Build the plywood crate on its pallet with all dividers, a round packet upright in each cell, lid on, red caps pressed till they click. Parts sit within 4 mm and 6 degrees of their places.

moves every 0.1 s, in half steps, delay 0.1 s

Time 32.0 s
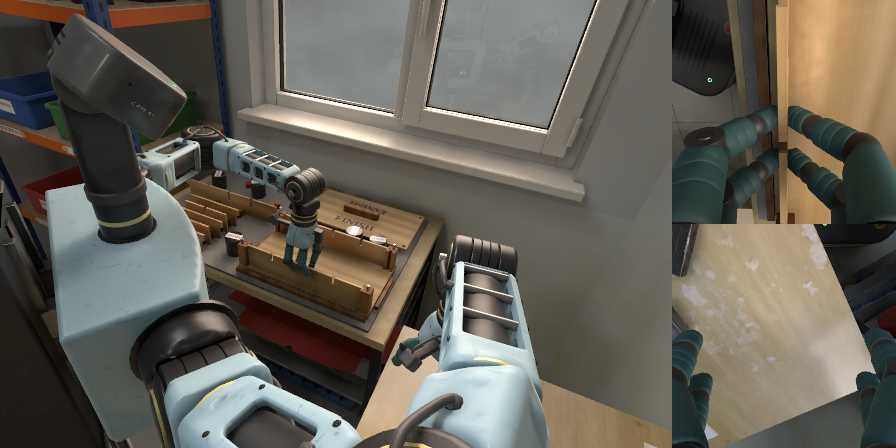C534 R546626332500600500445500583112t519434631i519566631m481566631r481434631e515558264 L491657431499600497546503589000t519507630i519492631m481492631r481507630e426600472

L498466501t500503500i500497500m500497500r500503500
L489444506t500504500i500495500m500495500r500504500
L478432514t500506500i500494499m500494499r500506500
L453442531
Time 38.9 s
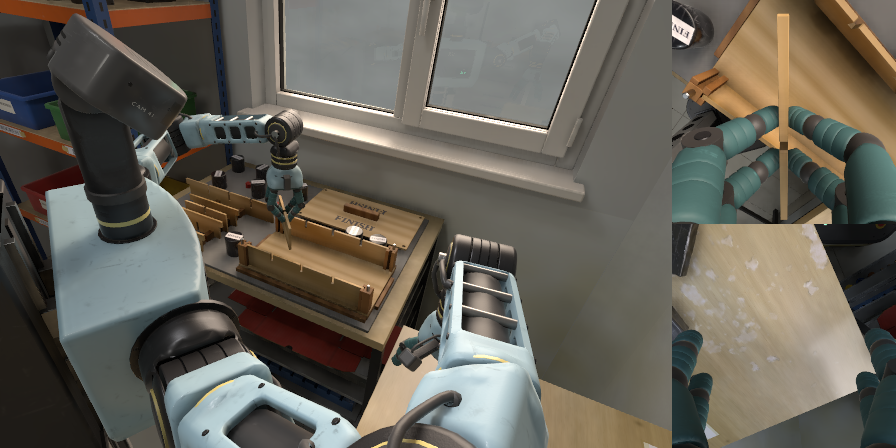C534 R546626333500600500445500583112t519434631i519566631m481566631r481434631e515558264 L484633453499600500598501519000t519507629i519492630m481493631r481508630e415594473

L637500446501548497500
L637500446501546497500
L637500446501546497500
L637500446501546497500
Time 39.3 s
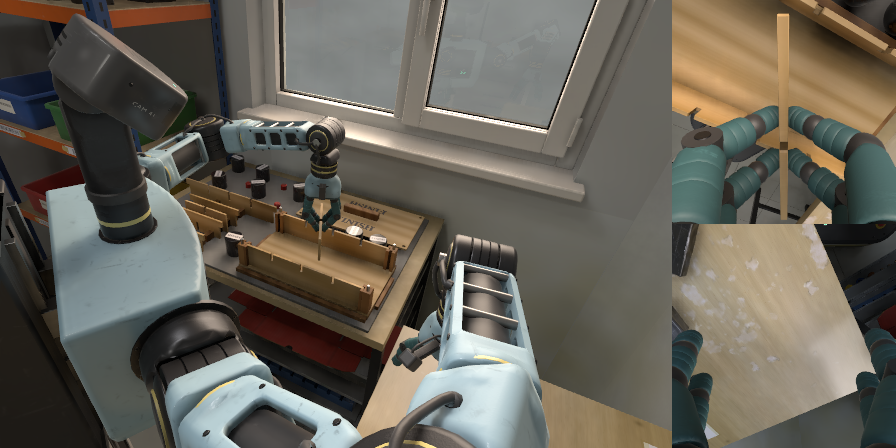C534 R546626333500600500445500583112t519434631i519566631m481566631r481434631e515558264 L504633445499600500600501496000t519507629i519492630m481493631r481508630e433593470

L634500445501546497500
L629500448501546497500t500476484m500539467
L618500454500542496500
L590506464500532496500
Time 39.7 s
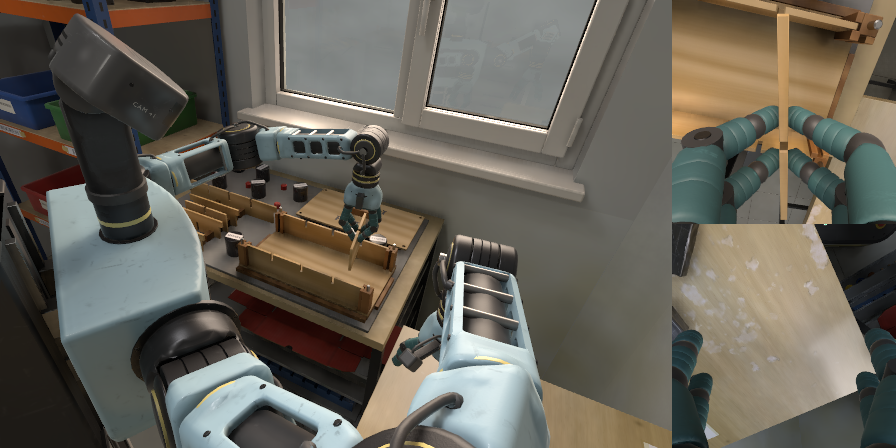C534 R546626333500600500445500583112t519434631i519566631m481566631r481434631e515558264 L526633437498600500595501470000t519507629i519492630m481493631r481508630e455592458

L558510476503520496500
L527510488503510496500
hold
hold
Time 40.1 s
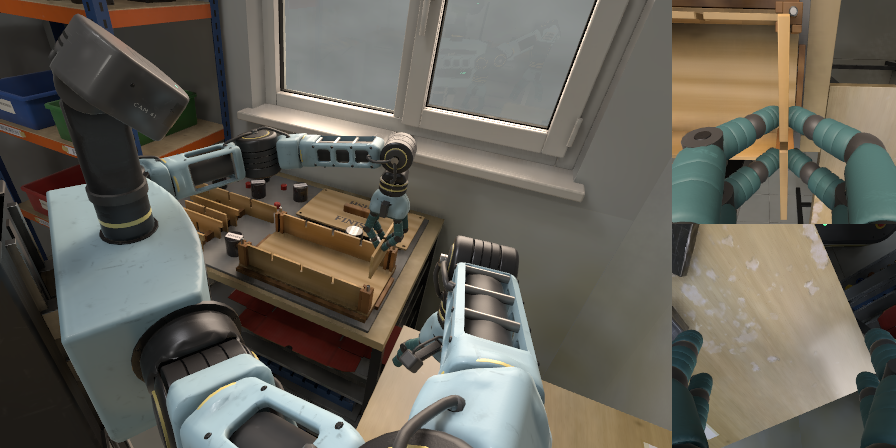C534 R546626332500600500445500583112t519434631i519566631m481566631r481434631e515558264 L538634432499600500590501456000t519507629i519492630m481493631r481508630e464591447

L498500501
hold
hold
hold
hold
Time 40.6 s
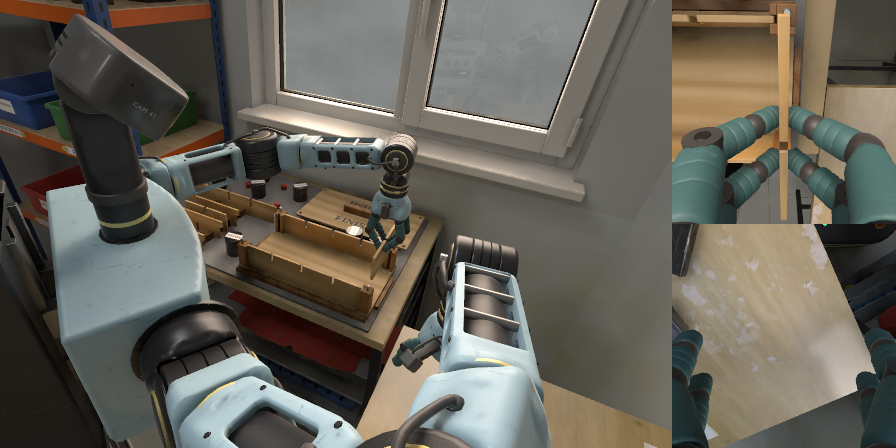C534 R546626332500600500445500583112t519434631i519566631m481566631r481434631e515558264 L539635431500600501590500456000t519507629i519492630m481493631r481508630e465591447

hold
L495498503
hold
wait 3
L495508496506502499500
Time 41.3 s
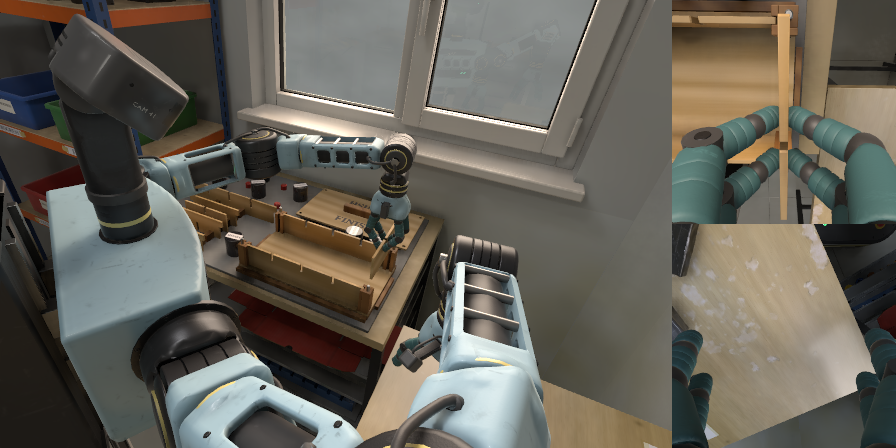C534 R546626332500600500445500583112t519434631i519566631m481566631r481434631e515558264 L539635432500600501590500456000t519507629i519492630m481493631r481508630e464591447

L494516492514502497500
L494522492514502497500
L493522495
L495522498504500498500
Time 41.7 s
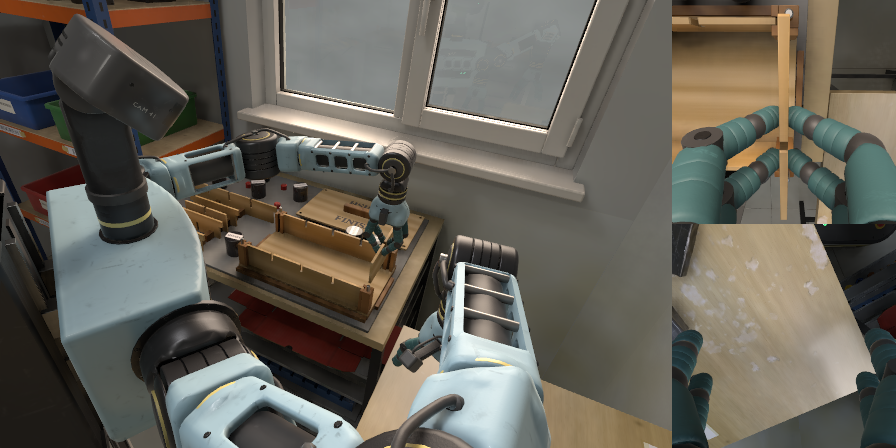C534 R546626332500600500445500583112t519434631i519566631m481566631r481434631e515558264 L538637431501600507589502455000t519507629i519492630m481493631r481508630e464591448

L496520500
L496516497
L495512494t500476485i500538468r500462468
L495510494
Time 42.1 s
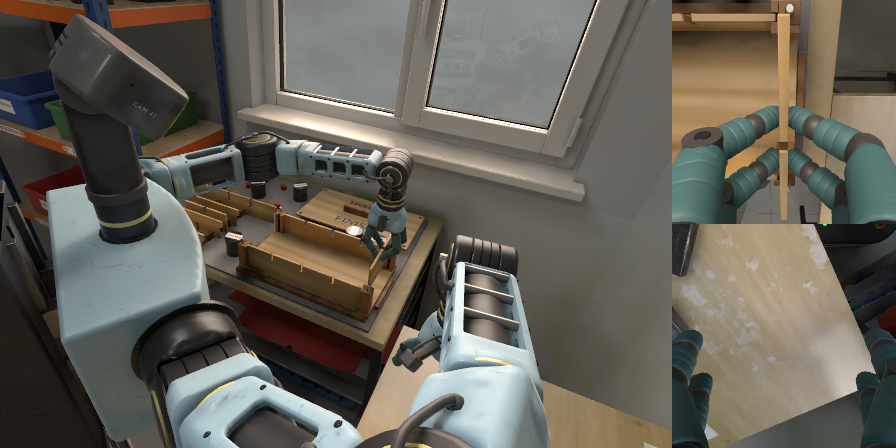C534 R546626332500600500445500583112t519434631i519566631m481566631r481434631e515558264 L538641431502600508589502455000t519507629i519492630m481493631r481508630e464593448

L495510498
L496512502498500501500
L497514504495500503500
L500518504491500505500
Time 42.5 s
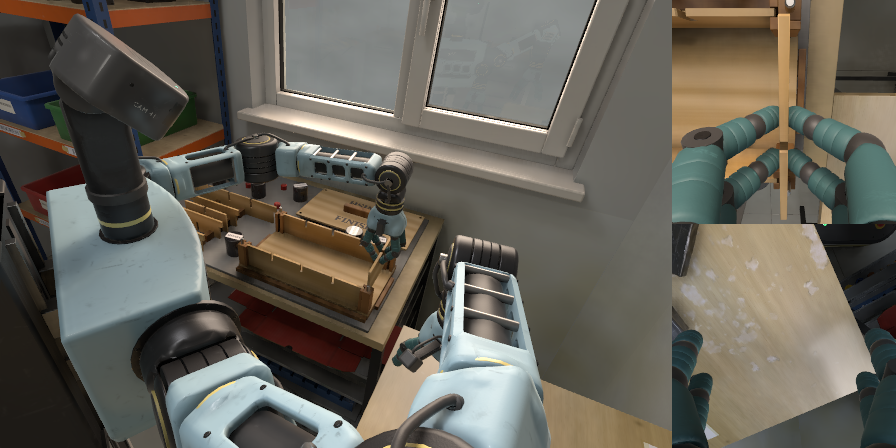C534 R546626332500600500445500583112t519434631i519566631m481566631r481434631e515558264 L538643430502600507589502455000t519507629i519492630m481493631r481508630e464594448

L501524506489500506500
L501536506491500505500
L498546505492500502500
L497550504
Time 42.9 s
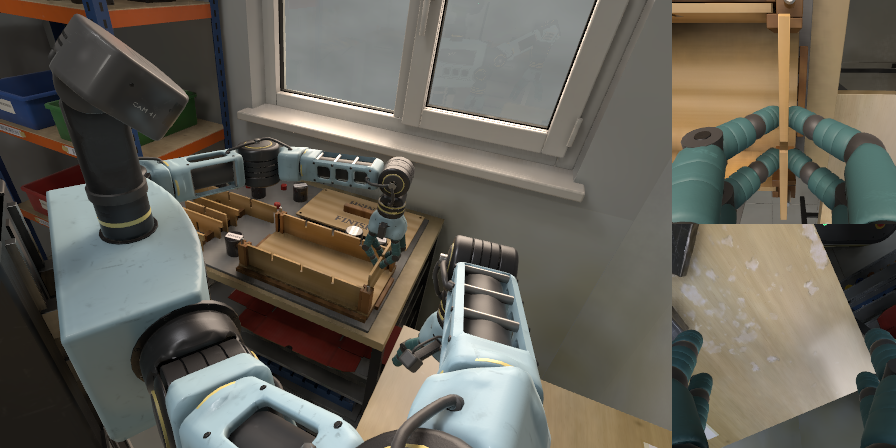C534 R546626332500600500445500583112t519434631i519566631m481566631r481434631e515558264 L538648431498600502589502455000t519507629i519492630m481493631r481508630e464596447

L497548504
L496540502
L498528501500500500500
hold
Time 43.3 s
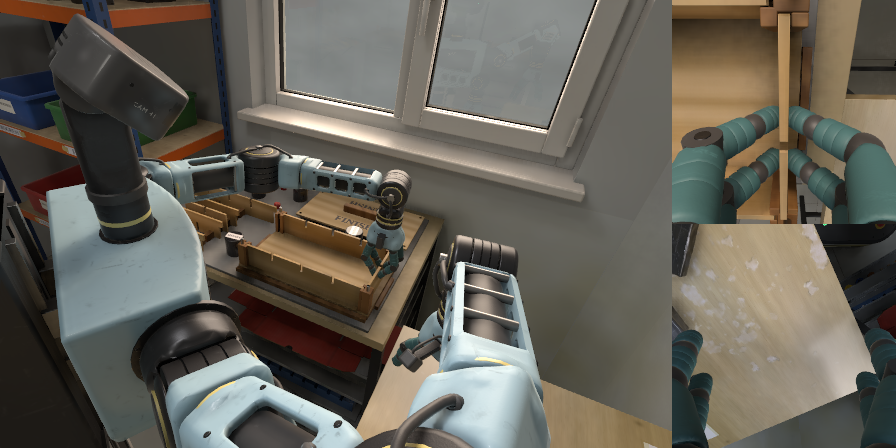C534 R546626332500600500445500583112t519434631i519566631m481566631r481434631e515558264 L538655431498600500589502455000t519507629i519492630m481493631r481508630e464600447

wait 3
Lt500487494i500522487m500523486r500478487
L496496500t500501500i500501500m500499500r500499500
L496482500t500502500i500498500m500498500r500502500
L496464500t500504500i500496500m500496500r500504500
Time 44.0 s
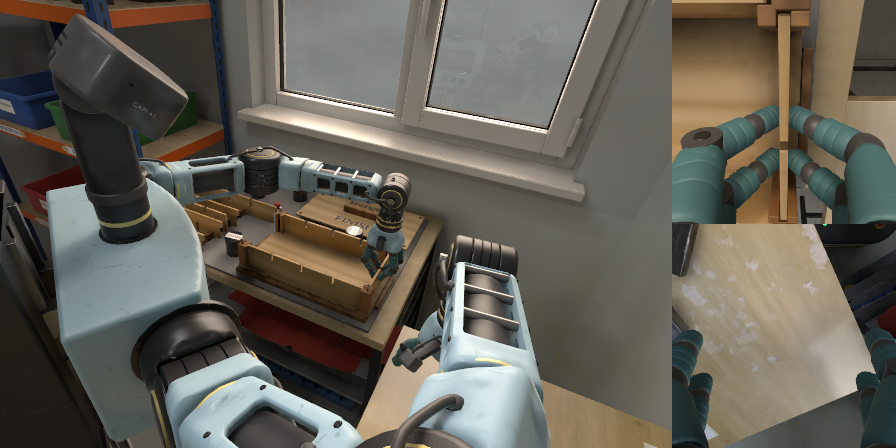C534 R546626332500600500445500583112t519434631i519566631m481566631r481434631e515558264 L538656431498600500589502455002t519509630i519491631m481491631r481509631e464601447

L488446507500496500500
L474440511500492500500
L447454528500482500500i500498500m500497500r500502500
L419476543500472500500t500502500i500498500m500497500r500502500
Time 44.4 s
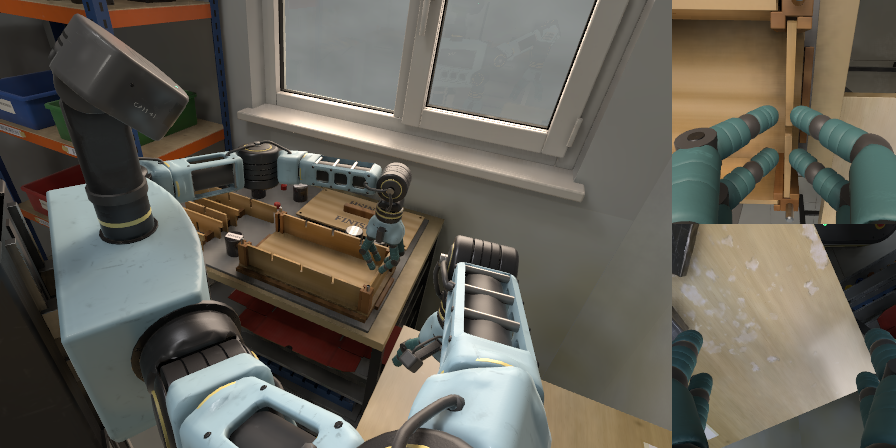C534 R546626332500600500445500583112t519434631i519566631m481566631r481434631e515558264 L537649432498600501590502457008t519512630i519488630m481488631r481512630e463598449

L394494556500464500500t500502501i500498500r500502500
L381502562500458500500t500502501i500498500m500498500r500502500
L375506563498456501500i500498501
L375506563498456501500t500501500
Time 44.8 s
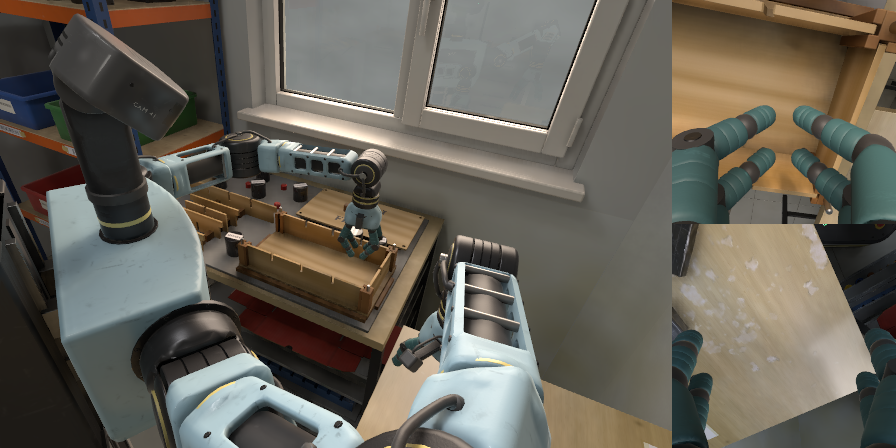C534 R546626333500600500445500583112t519434631i519566631m481566631r481434631e515558264 L523647440499600501596501474012t519514631i519486630m481485631r481514630e450598461

L373506564498456501500t500501500
L373506564499456503500e376494540
L373508564499456503500e375494529
L375506563499456503500
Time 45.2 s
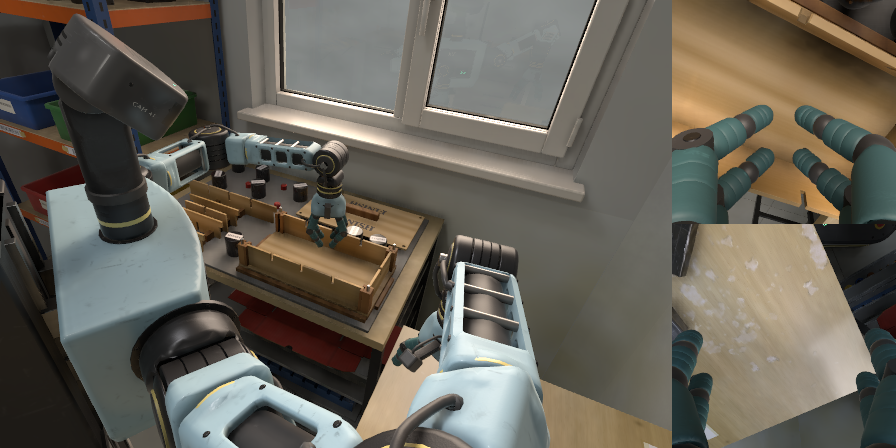C534 R546626333500600500445500583112t519434631i519566631m481566631r481434631e515558264 L500648452500600500600500502015t519515631i519484631m481485631r481515631e423598472

L374506562498456501500
L375506563498456501500
L375508563501454502500
L375508563501454502500
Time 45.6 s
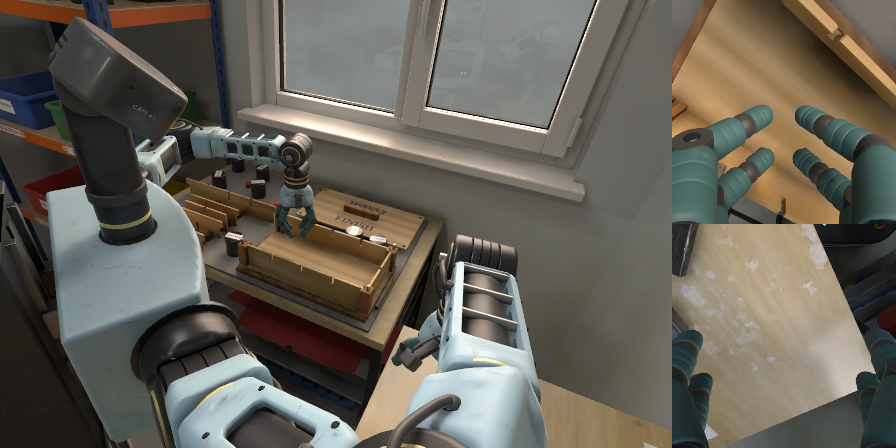C534 R546626333500600500445500583112t519434631i519566631m481566631r481434631e515559264 L482649462500600499597500524015t519515631i519484631m481485631r481515631e406598474

L375506563501456502500
L375506563501456502500
L375506563501456502500
L375506563500456500500
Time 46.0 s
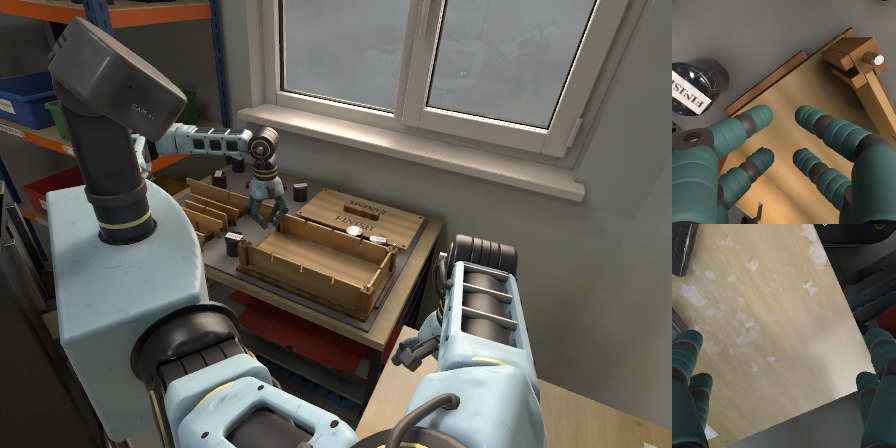C534 R546626333500600500445500583112t519434631i519566631m481566631r481434631e515559264 L462650473500600500588500548015t519515631i519484631m481485631r481515631e385596469

L377506563500456500500
L377504563501456502500
L377504563501456502500
L377504563501456502500
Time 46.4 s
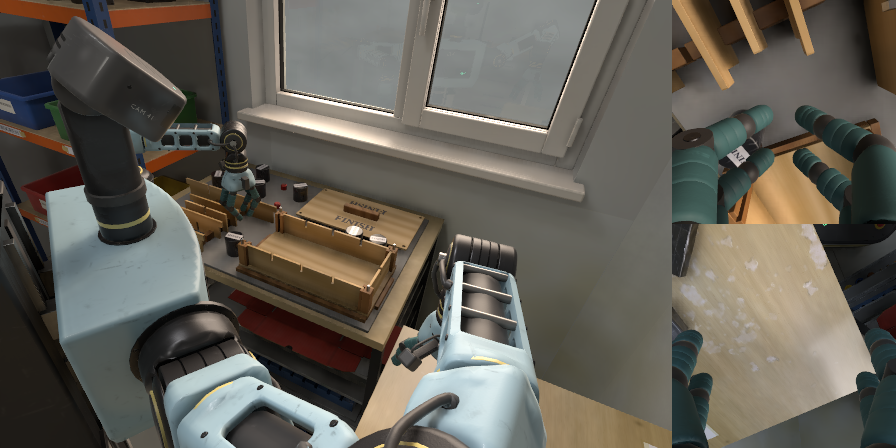C534 R546626333500600500445500583112t519434631i519566631m481566631r481434631e515559264 L441651483501600500573500568015t519515631i519484631m481485631r481515631e368593459

L381506561501458502500e448492448
L385504556501460502500
L409504546501468502500
L434502533501476502500
